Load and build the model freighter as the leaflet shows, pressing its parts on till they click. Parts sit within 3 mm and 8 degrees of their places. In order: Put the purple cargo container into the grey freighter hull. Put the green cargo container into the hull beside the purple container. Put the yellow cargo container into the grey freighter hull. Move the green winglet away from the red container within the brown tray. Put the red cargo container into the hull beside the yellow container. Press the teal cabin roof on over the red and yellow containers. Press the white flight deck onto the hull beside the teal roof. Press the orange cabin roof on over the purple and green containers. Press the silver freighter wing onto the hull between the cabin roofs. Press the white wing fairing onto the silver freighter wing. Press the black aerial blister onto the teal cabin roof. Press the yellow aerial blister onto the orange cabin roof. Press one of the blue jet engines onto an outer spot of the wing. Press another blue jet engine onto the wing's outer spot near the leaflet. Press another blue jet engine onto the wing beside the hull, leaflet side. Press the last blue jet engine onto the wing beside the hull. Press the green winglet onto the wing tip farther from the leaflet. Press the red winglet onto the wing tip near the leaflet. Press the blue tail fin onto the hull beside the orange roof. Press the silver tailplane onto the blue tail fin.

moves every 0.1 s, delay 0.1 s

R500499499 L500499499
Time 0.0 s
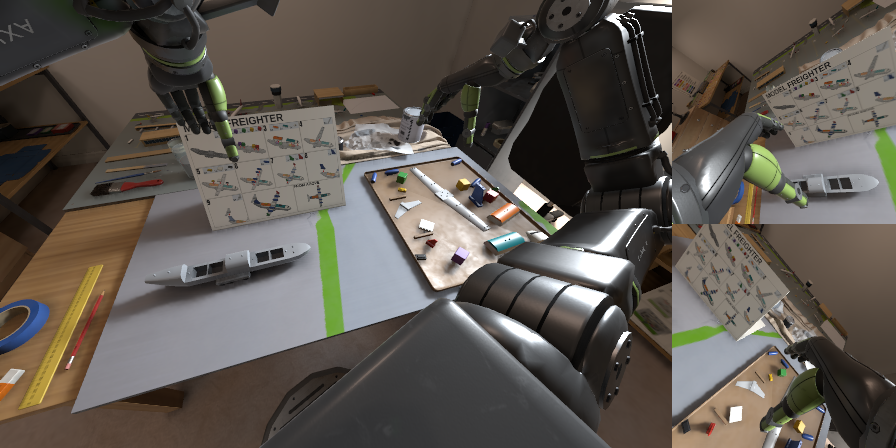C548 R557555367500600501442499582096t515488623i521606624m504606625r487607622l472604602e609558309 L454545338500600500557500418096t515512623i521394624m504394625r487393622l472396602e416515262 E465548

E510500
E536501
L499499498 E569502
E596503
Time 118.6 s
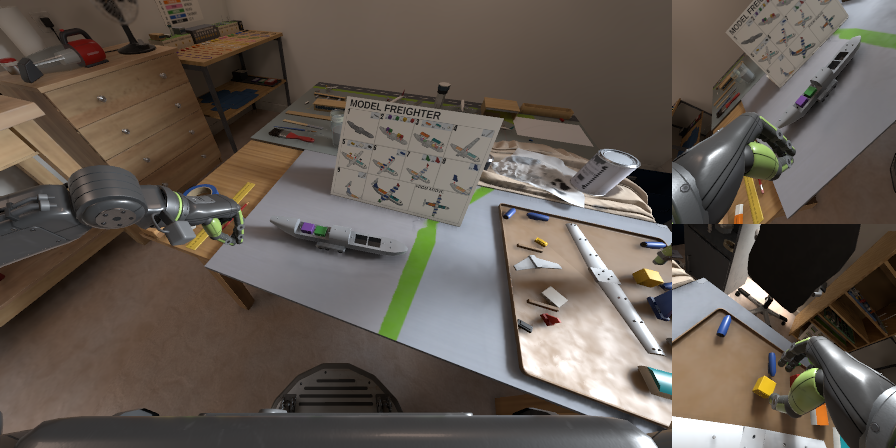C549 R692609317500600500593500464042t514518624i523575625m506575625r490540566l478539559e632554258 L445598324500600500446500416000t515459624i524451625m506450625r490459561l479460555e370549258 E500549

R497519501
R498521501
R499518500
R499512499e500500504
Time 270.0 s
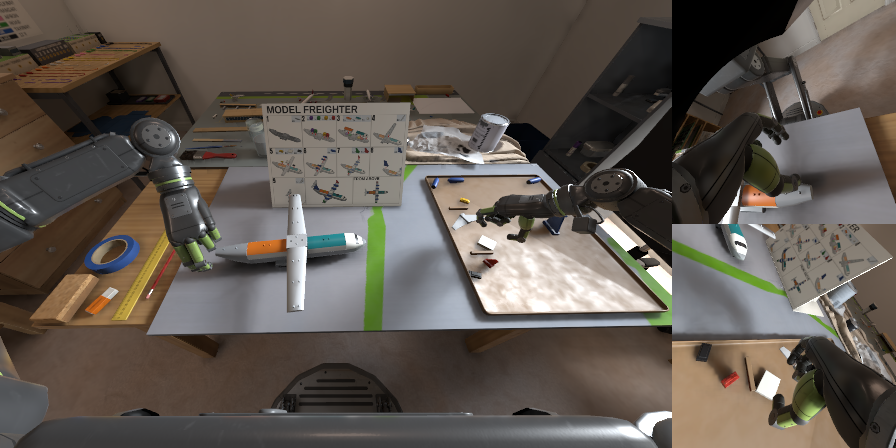C549 R606616344500600500423500564032t516515608i516579609m506543574r490540566l478539559e632560257 L429599316499600499457500590055t515489624i523418625m506418625r490459566l478461560e381555280 E500549

R500499499
hold
hold
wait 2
R499498499e500497501
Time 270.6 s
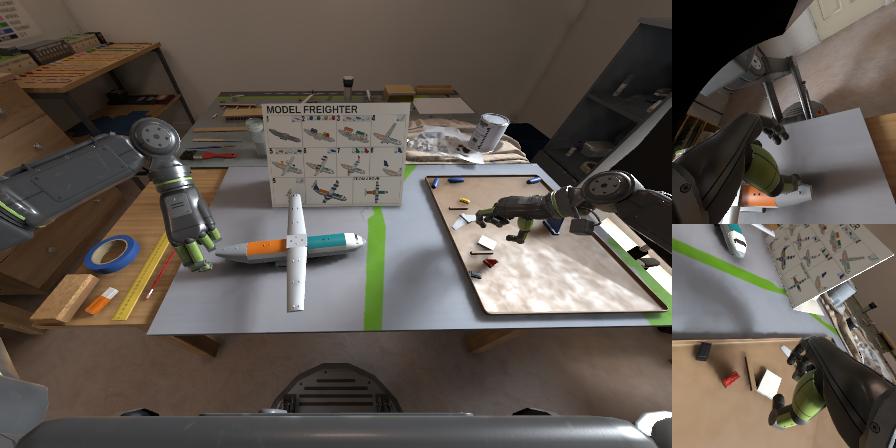C549 R606617344500600500424500565032t516515608i516579609m506543574r490540566l478539559e632560257 L429599316499600499457500590055t515489624i523418625m506418625r490459566l478461560e381555280 E500549

R498498499e500497502
Re500499500
hold
hold
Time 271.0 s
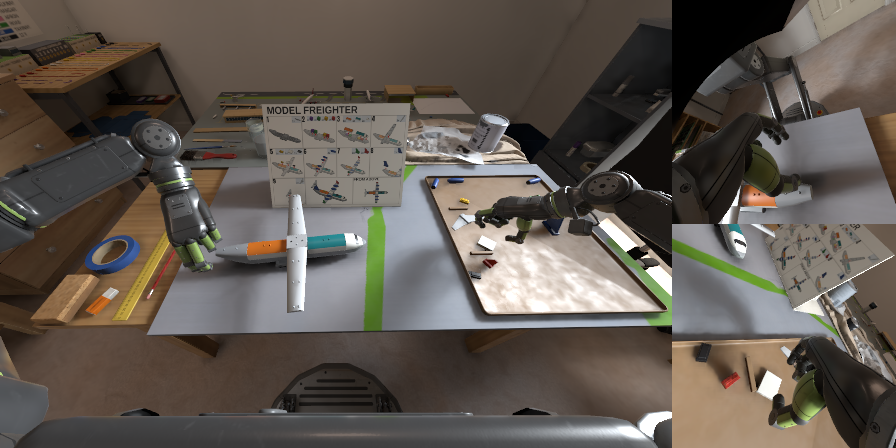C549 R606617344500600500424500565032t516515608i516579609m506543574r490540566l478539559e632560257 L429600316499600499457500590055t515489624i523418625m506418625r490459566l478461560e381555280 E500549

hold
R500506499
R500514499
R501520499500499500500
R501522499
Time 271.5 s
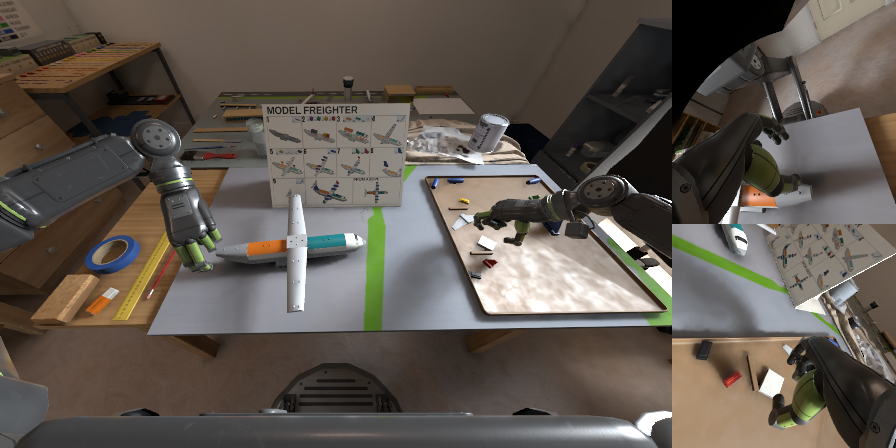C549 R606620344500600500424500565032t516515608i516579609m506543574r490540566l478539559e631561258 L429600316499600499457500590055t515489624i523418625m506418625r490459566l478461560e381555280 E500549

R500519499
R499512499
R500505499
hold
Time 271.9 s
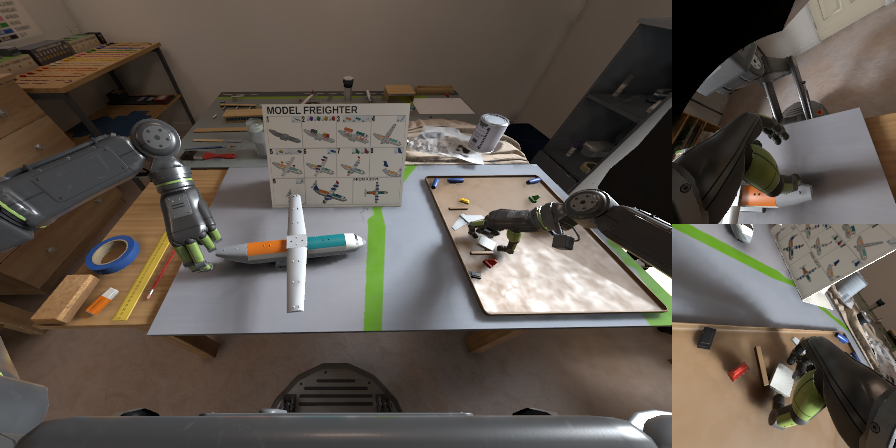C549 R606629344500600499423500564032t516515608i516579609m506543574r490540566l478539559e631564259 L429599316499600499457500590055t515489624i523418625m506418625r490459566l478461560e380555280 E500549

R500499499
Rt500504499i500495499
Rt501505498
Ri501496499
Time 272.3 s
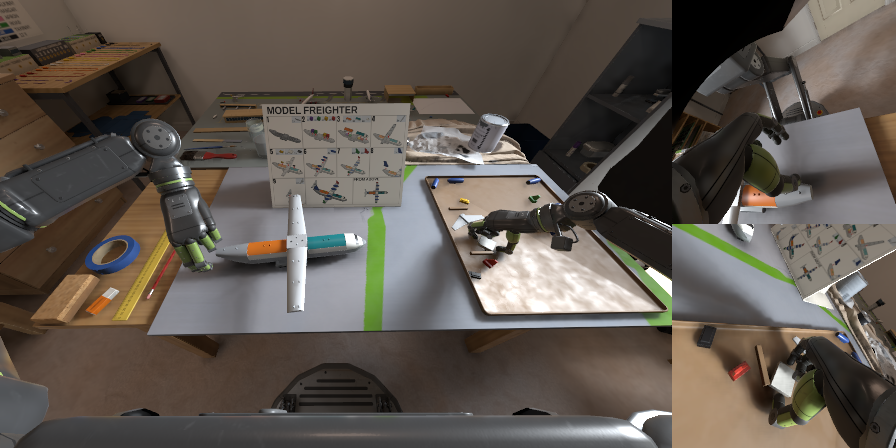C549 R606629344500600500423500564028t516517608i516576608m506543574r490540566l478539559e631564259 L429599316499600499457500590055t515489624i523418625m506418625r490459566l478461560e381555280 E500549

Rt501505499i501494499
hold
Rt499500500i500499500
Rt499500500i500499499
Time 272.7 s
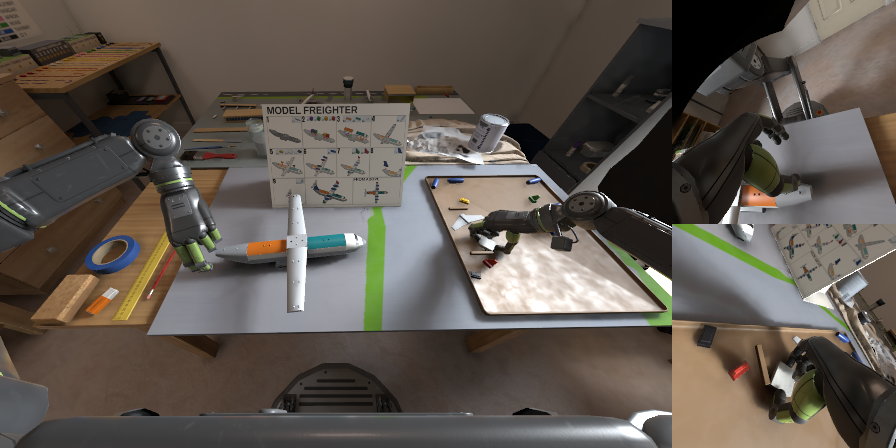C549 R606629344500600500423500564022t517520606i517572608m506543574r490540566l478539559e631564259 L429599316499600499457500590055t515489624i523418625m506418625r490459566l478461559e381555280 E500549

Rt500503499i501496498m500500497r500500497l501500498
Rt501506499i501494498
R499495500m500500497r500500497l501500497
R499492500t501506499i501494499m500500497r500500497
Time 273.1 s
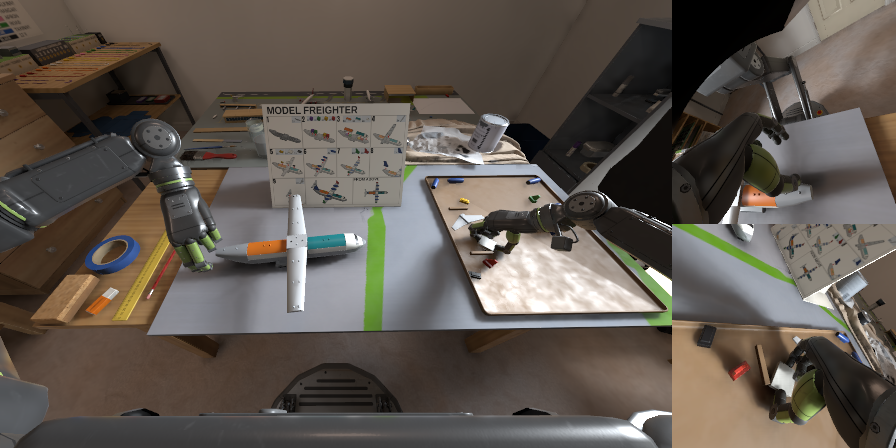C549 R606629344500600500423500564022t516521606i517571607m506543571r490540563l479539557e631564259 L429599316499600499457500590055t515489624i523418625m506418625r490459566l478461560e381555280 E500549

R500487499i501494499m500500497r500500497l500500498
R500483499t501507498m500500497r500500497l500500498
R499477499t500507498m500500497r500500497l500500498
R499474499
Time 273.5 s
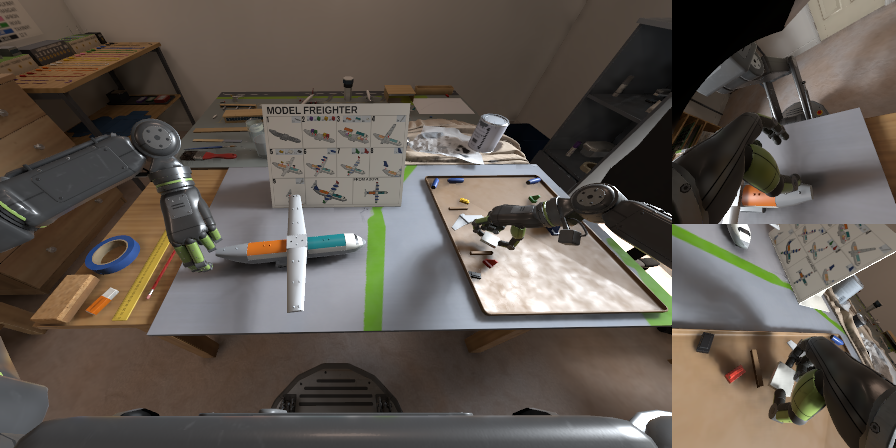C549 R606623344500600500423500564021t517521607i517571608m506543567r490540560l479540554e631562258 L429599316499600499457500590055t515489624i523418625m506418625r490459566l478461560e381555280 E500549

R500476499i501493498m500500497r500501498l500501498
R500482499
R500490500
R499496500m500501498r499501499l500501499
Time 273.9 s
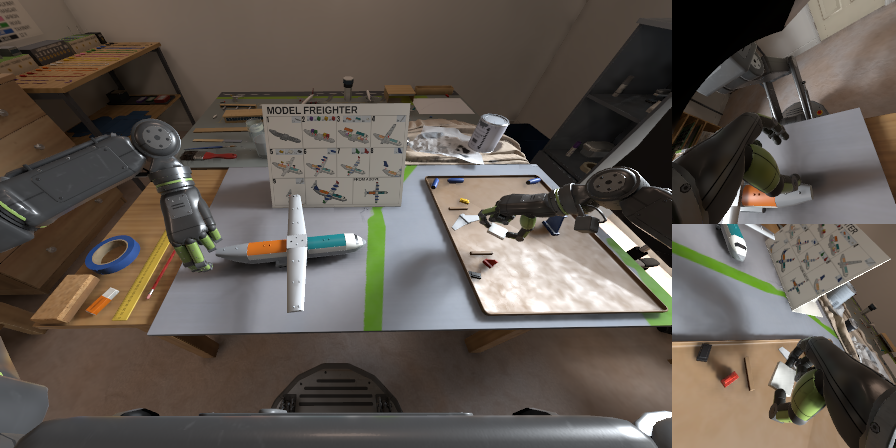C549 R606614344500600500423500564021t517521607i517571608m506544564r491541558l479541552e632560257 L429599316499600499457500590055t515489624i523418625m506418625r490459566l478461560e381555280 E500549

hold
hold
Rm500501500r500501499l500501499
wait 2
R500488499
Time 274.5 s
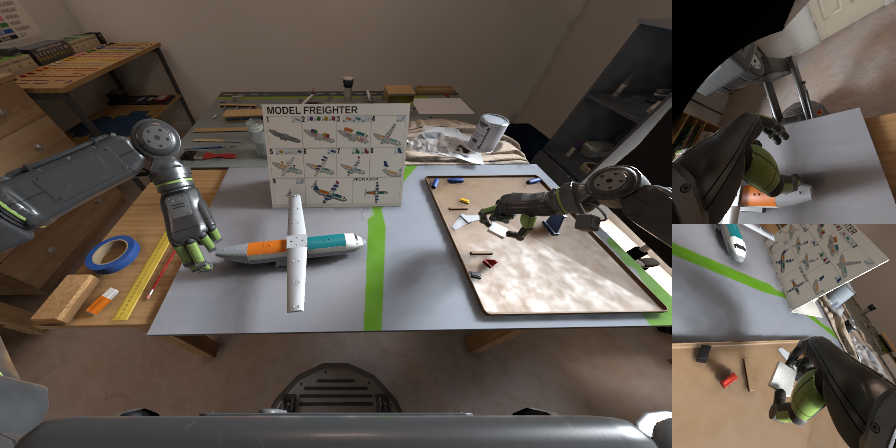C549 R606614344500600500423500564022t517521607i517571608m506545563r490542556l478542551e632560257 L429599316499600499457500590055t515489624i523418625m506418625r490459566l478461560e381555280 E500549

R499476499
R493464499501499500500
R482459498500497500500e500491504
R464467497500493500500e498494510
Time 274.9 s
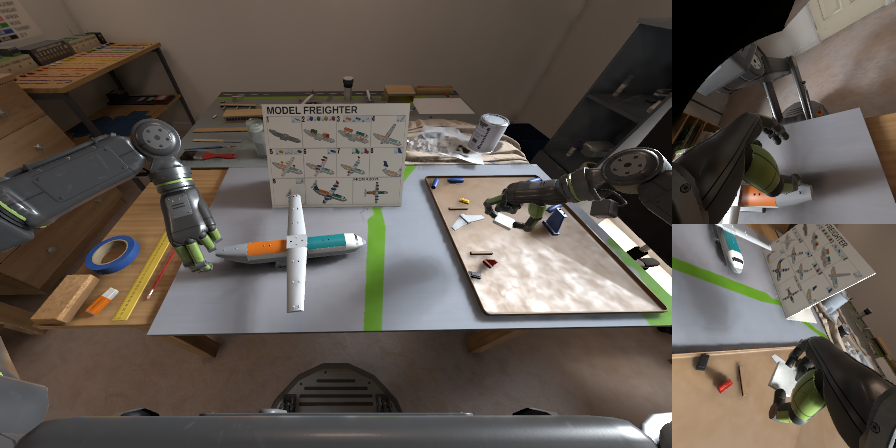C549 R604603344500600500423500563022t517521607i517571608m506545563r490542556l478542551e632558257 L429599316499600499457500590055t515489624i523418625m506418625r490459566l478461560e380555280 E500549

R447480496500490500500e496499514
R439491496500489500500e494503518
R436497496500489500500e491504524
R435499495499488500500e489503527
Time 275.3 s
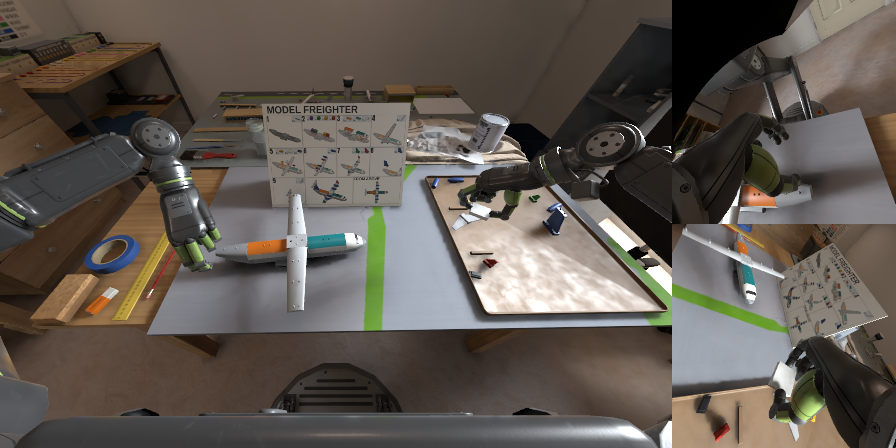C549 R581595343500600500414500551022t517521607i517571608m506545563r490542556l478542551e630557263 L429599316499600499457500590055t515489624i523418625m506418625r490459566l478461560e381555280 E500549

R435499495500488500500e486505530
R436498495500489500500e481506535
R436499495500489500500e478506536
R436498495500488500500e473506538
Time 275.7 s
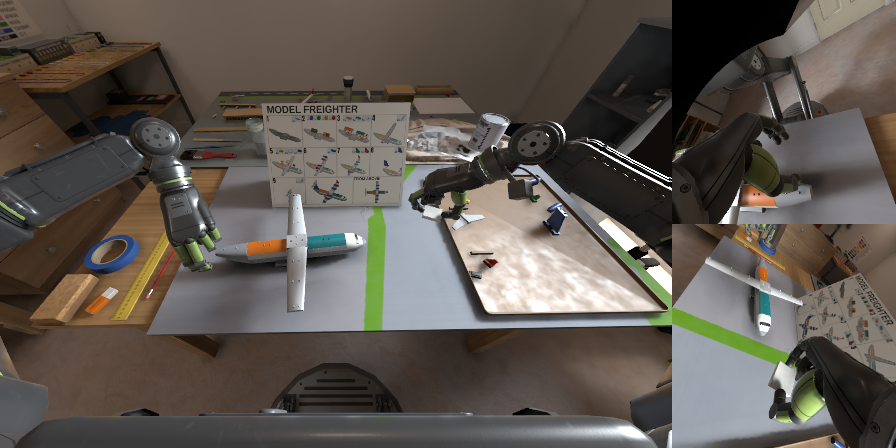C549 R553595341501600499406501535022t517521607i517571608m506545563r490542556l478542551e624559276 L429599316499600499457500590055t515489624i523418625m506418625r490459566l478461560e381555280 E500549

R435499495500488501500e468505539
R435499495500488501500e465503538
R436499495500488500500e461501537
R437498495500489500500
